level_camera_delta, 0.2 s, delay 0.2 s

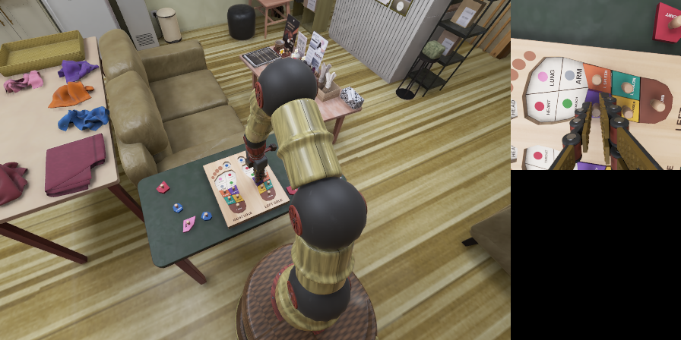R 14 903 576, 5 100 3, 55 0 -84, 10. Base. Camera 967, 0 83 56, 100 0 0

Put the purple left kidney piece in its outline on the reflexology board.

R501501500500507500497 B500500500
